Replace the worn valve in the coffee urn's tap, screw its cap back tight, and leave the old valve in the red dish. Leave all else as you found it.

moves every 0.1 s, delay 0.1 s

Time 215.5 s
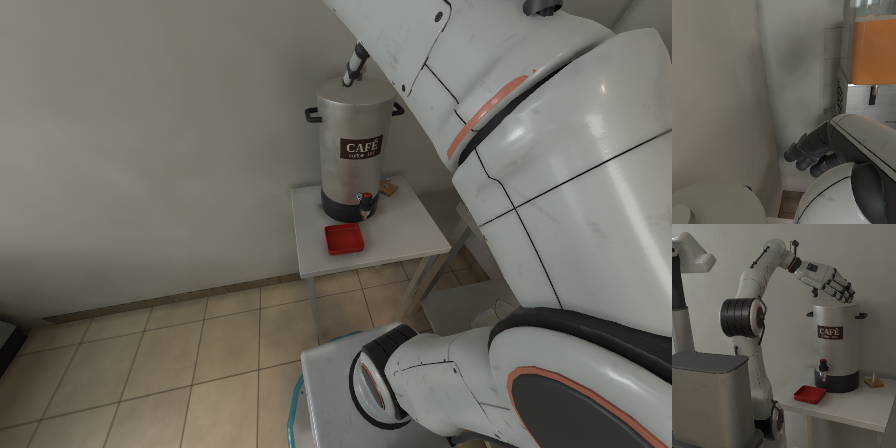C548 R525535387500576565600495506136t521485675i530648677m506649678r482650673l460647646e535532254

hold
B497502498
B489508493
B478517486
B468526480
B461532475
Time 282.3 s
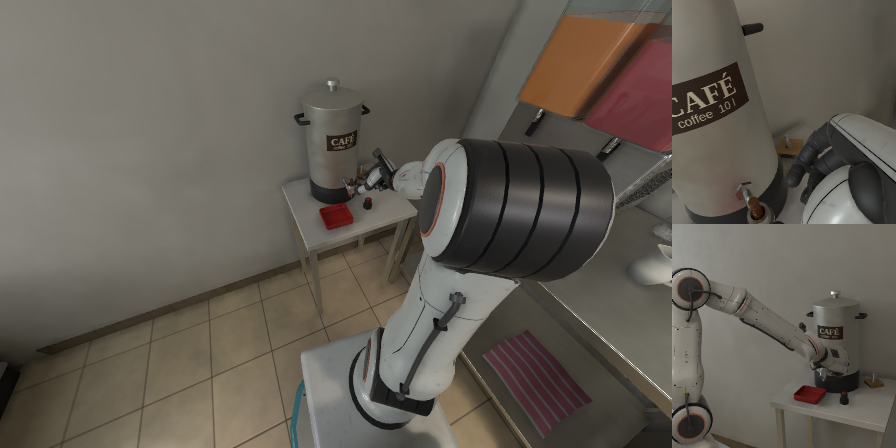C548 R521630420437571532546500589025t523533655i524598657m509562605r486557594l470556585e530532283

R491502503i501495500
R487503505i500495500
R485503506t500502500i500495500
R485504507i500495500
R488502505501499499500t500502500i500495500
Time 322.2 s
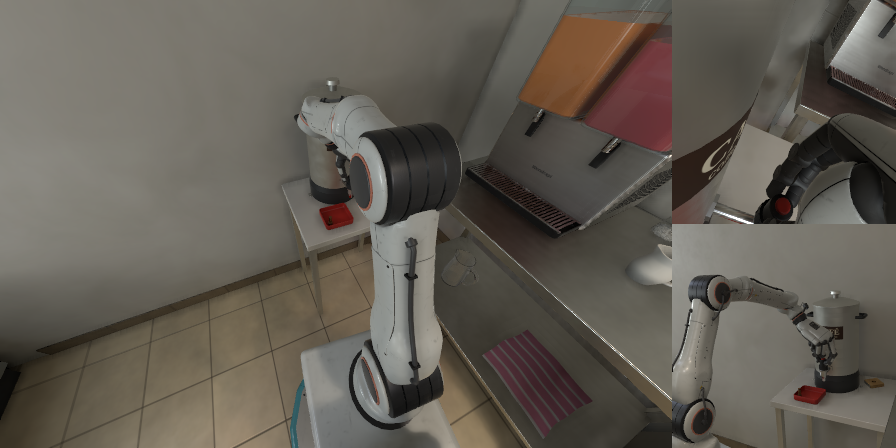C548 R514625423495599515597502524020t522544676i534584678m509586676r486561580l469559572e516538304

R500499499500500500500
hold
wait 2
R501499499500500500500
hold
hold
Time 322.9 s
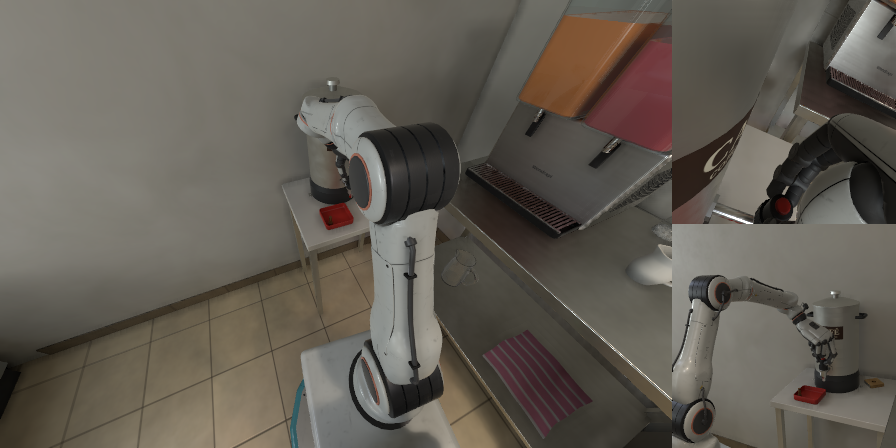C548 R514625423496599514597501524020t522544676i534584678m509586677r486561580l469559572e516538304

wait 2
R500501498500499501500t500507498i499496499m500497499
R499502497500499502500t500499500i500501500m500500501
R499502497500499502500m500501500
R499502498500498501500t500498500i500501500m500502500r501500500l499500500
R499502499499494499500t500498500i500501500m500502499
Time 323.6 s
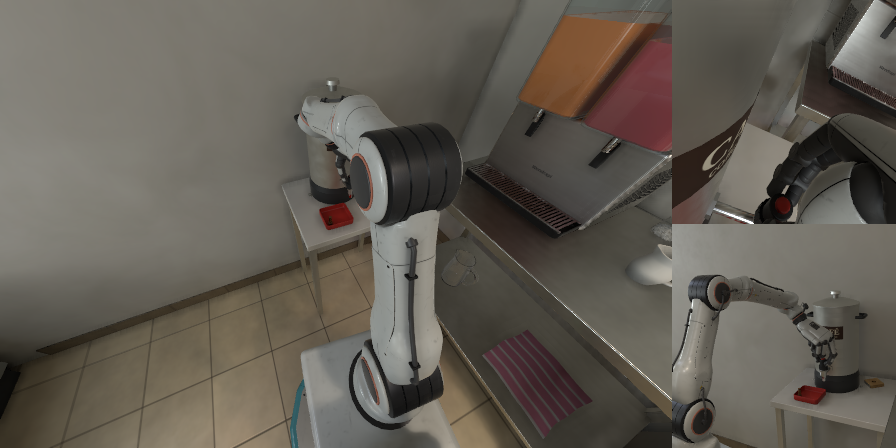C548 R514625422494599514597502526024t522543676i534587678m509588677r486561580l469559572e516538303

R500501499498488497500t500496500i500503500m500503500
R500499499497476496500t500497500i499507499m500505500r499498506l501500502
R500498500497463495500i499508499m500505501r499498505l502497507
R501498499498456495500i499505500m500503501r500496507l501498505
R501498498501455496500i500501501r500498507l501498507
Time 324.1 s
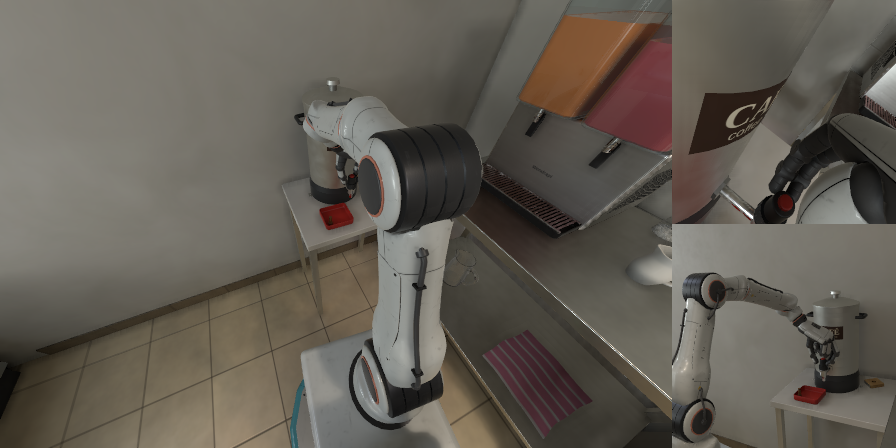C548 R513626422496600507581499559033t522539676i533593677m509594677r486559584l469558575e519535298

R501497498503460498500r500499506l501499506
R502497498504467499500r499501505l501499506
R502498499505473500500r500500503l500500503
R502498499505478501500r500500502l500500501
R502498498504481500500
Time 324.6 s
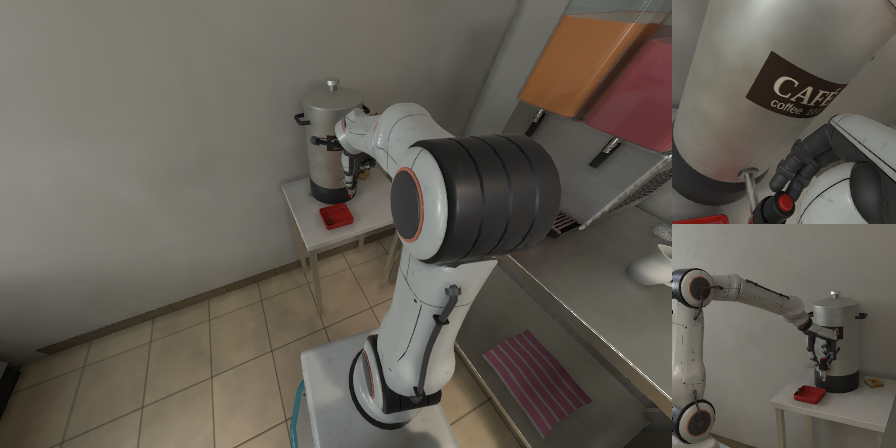C548 R513626422497600508520493598035t522539676i533594678m509595678r486557593l469556584e525532285

R502498498504483500500r500500501
R502498499504484500500
R502499499503485499500
R502499499503485498500
R501499500503483497500
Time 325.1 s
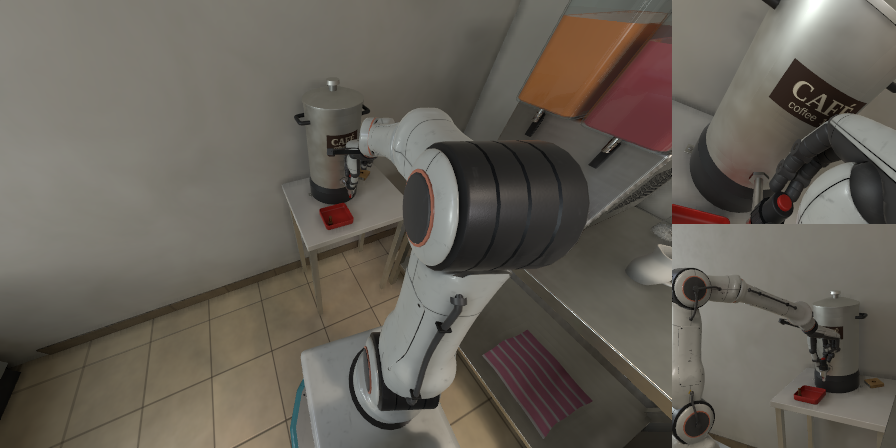C548 R514626422496599512490488599035t522539676i533594678m509595678r486557594l469556584e526532284

R501499499503481497500
R500499499502479496500
R500499499502476494500
R500499500502473493500
R501499500502470494500
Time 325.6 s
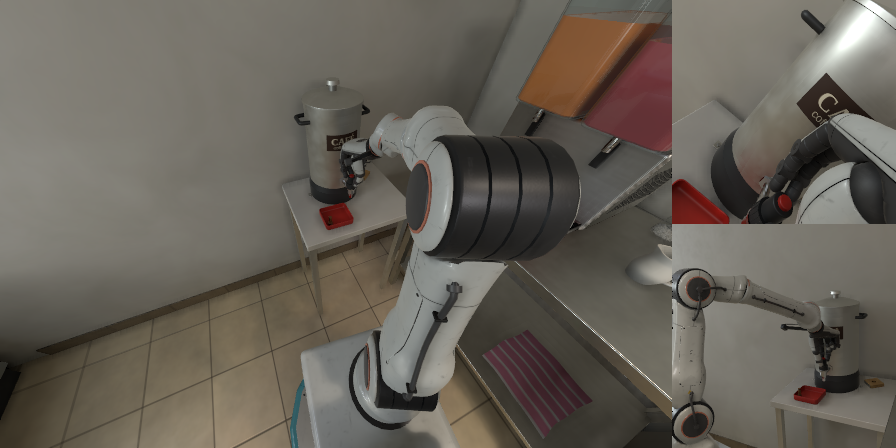C548 R514625422500599516448486584035t522539676i533594678m509595678r486557594l469556584e528533289

R501499500501466495500
R501499499501463496500
R502499500500461498500
R503499500499460500500
R504500501498461500500
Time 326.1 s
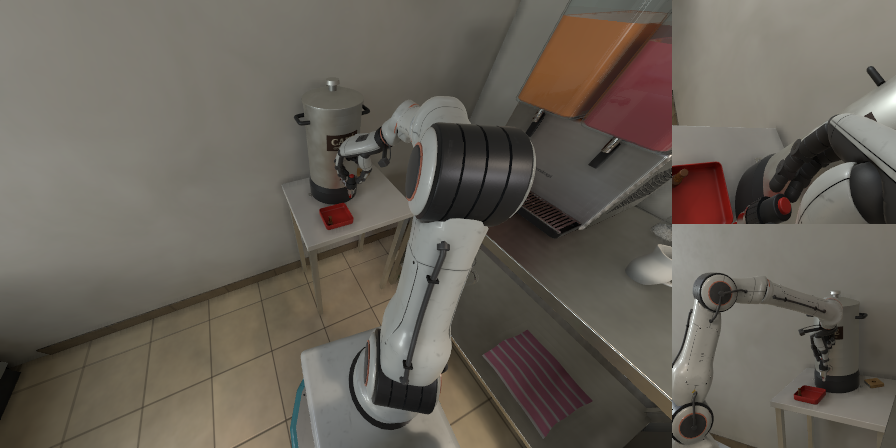C548 R514625422496598519406490531035t522539676i533594678m509595678r486557594l469556584e533539308

R503500501498462500500
R502500501498463500500
R501501501498467500500
R501501500498475500500
R500500499498484499500
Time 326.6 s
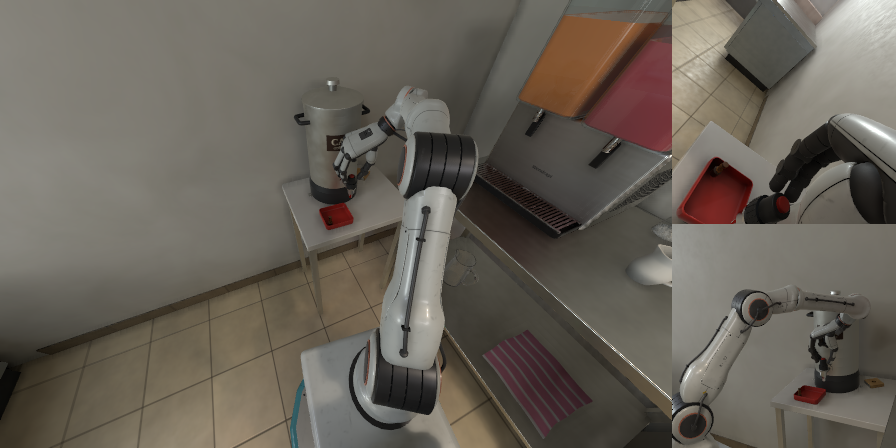C548 R514625423486598514405490470035t522539676i533594678m509595678r486557594l469556584e536552327

R500499499498493499500
hold
hold
hold
Rt500501500i500497500m500498500
